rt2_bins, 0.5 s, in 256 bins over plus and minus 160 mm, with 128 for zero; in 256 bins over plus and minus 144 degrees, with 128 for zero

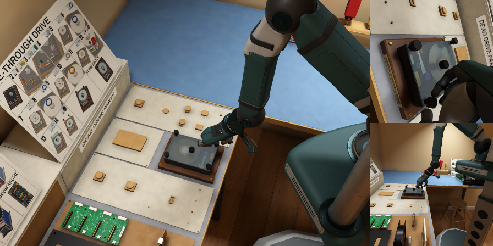R 374 268 44, 29 -27 -92, 28 94 -19, 13, tips 17 27 107, 17 67 107, 6 43 74. Base. Camera -340 606 1145, 59 -19 -79, -31 -95 0

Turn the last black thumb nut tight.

0 128 129 128 128 127 129 238 129 132 129 128 124 129 128 128 128 128 128 128
